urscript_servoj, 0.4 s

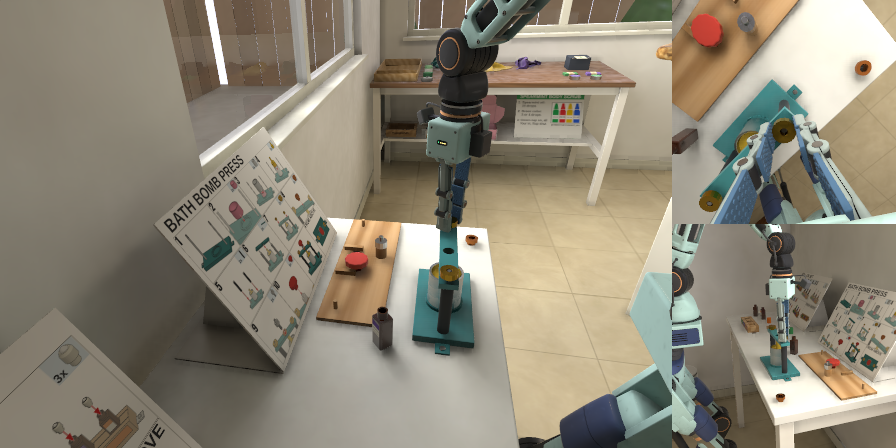R joints 14 19 -28 117 12 46 -17, 354 -257 152, 0 -1 -100, -52 -85 0, 26. Torso joints 362. Base. Camera 387 431 533, 22 -83 -50, -97 -23 -5
servoj([0.2447, 0.3269, -0.4874, 2.0463, 0.2052, 0.8097, -0.3000])
rq_move(207)
set_torso([0.362])
set_base([0.000, 0.000, 0.0000])

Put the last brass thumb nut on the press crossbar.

servoj([0.0848, 0.3624, -0.6658, 2.0466, 0.2848, 0.8198, 0.5207])
rq_move(255)
set_base([0.000, 0.000, 0.0001])
